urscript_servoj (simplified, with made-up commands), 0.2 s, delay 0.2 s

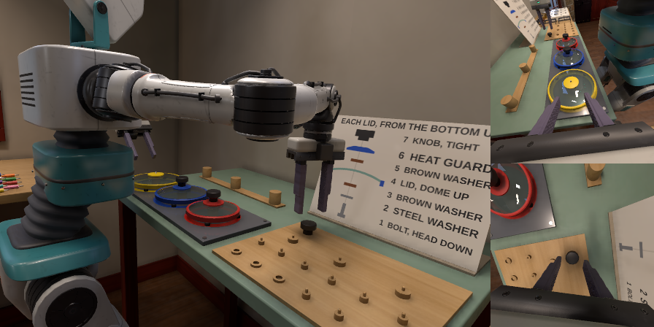R joints 78 78 -74 101 88 -95 -45, 417 -443 68, -1 0 -100, 92 -39 -1, 54. L joints 60 92 -72 116 137 -68 -85, 323 253 94, -5 -76 -64, -100 6 0, 60. Torso joints 358. Base. Camera -190 -850 308, 67 71 -19, 73 -68 4
right: servoj([1.3620, 1.3542, -1.2893, 1.7575, 1.5445, -1.6595, -0.7785])
right: rq_move(147)
left: servoj([1.0556, 1.6142, -1.2500, 2.0222, 2.3919, -1.1815, -1.4852])
left: rq_move(136)
set_torso([0.358])
set_base([0.000, 0.000, 0.0000])

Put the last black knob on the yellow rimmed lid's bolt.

right: servoj([1.3418, 1.3527, -1.2974, 1.7591, 1.5340, -1.6328, -0.7749])
left: servoj([1.0558, 1.6134, -1.2498, 2.0220, 2.3916, -1.1816, -1.4845])
set_base([0.000, 0.000, -0.0003])
